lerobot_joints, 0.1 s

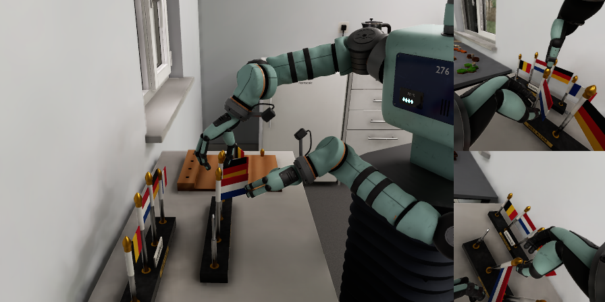R joints 66 49 -53 108 77 -109 108, 540 -149 224, 0 0 -100, 99 -15 0, 31, tips 12 18 104, 20 61 105, 5 62 105. L joints 36 5 -57 102 1 -84 149, 459 -131 153, 42 -74 -53, -87 -50 0, 13, tips 12 -26 104, 18 -52 105, 4 -52 105. Torso joints 272. Base. Camera 841 601 589, -37 -85 -38, -92 40 -1
{"right_j1.pos": 66.2, "right_j2.pos": 49.0, "right_j3.pos": -53.0, "right_j4.pos": 107.9, "right_j5.pos": 77.1, "right_j6.pos": -108.7, "right_j7.pos": 107.8, "right_grip.pos": 39, "right_thumb_x.pos": 11.7, "right_thumb_y.pos": 17.6, "right_thumb_z.pos": 104.1, "right_index_x.pos": 20.0, "right_index_y.pos": 61.4, "right_index_z.pos": 105.0, "right_middle_x.pos": 4.9, "right_middle_y.pos": 61.5, "right_middle_z.pos": 105.4, "left_j1.pos": 36.0, "left_j2.pos": 4.7, "left_j3.pos": -57.0, "left_j4.pos": 101.5, "left_j5.pos": 1.0, "left_j6.pos": -84.0, "left_j7.pos": 149.4, "left_grip.pos": 16, "left_thumb_x.pos": 12.4, "left_thumb_y.pos": -26.3, "left_thumb_z.pos": 104.5, "left_index_x.pos": 17.7, "left_index_y.pos": -52.2, "left_index_z.pos": 105.1, "left_middle_x.pos": 3.5, "left_middle_y.pos": -51.9, "left_middle_z.pos": 105.2, "t1.pos": 271.6, "forward.pos": 0.0, "left.pos": 0.0, "turn_left.pos": 0.0}

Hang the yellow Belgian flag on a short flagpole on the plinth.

{"right_j1.pos": 67.8, "right_j2.pos": 49.5, "right_j3.pos": -52.5, "right_j4.pos": 108.1, "right_j5.pos": 79.6, "right_j6.pos": -110.2, "right_j7.pos": 108.3, "right_grip.pos": 39, "right_thumb_x.pos": 12.3, "right_thumb_y.pos": 17.5, "right_thumb_z.pos": 104.1, "right_index_x.pos": 19.9, "right_index_y.pos": 61.5, "right_index_z.pos": 105.0, "right_middle_x.pos": 5.3, "right_middle_y.pos": 61.1, "right_middle_z.pos": 105.3, "left_j1.pos": 36.0, "left_j2.pos": 4.7, "left_j3.pos": -57.0, "left_j4.pos": 101.5, "left_j5.pos": 1.0, "left_j6.pos": -84.0, "left_j7.pos": 149.4, "left_grip.pos": 16, "left_thumb_x.pos": 12.8, "left_thumb_y.pos": -26.9, "left_thumb_z.pos": 104.6, "left_index_x.pos": 17.8, "left_index_y.pos": -52.3, "left_index_z.pos": 105.1, "left_middle_x.pos": 3.5, "left_middle_y.pos": -52.1, "left_middle_z.pos": 105.3, "t1.pos": 271.6, "forward.pos": 0.0, "left.pos": 0.0, "turn_left.pos": 0.0}
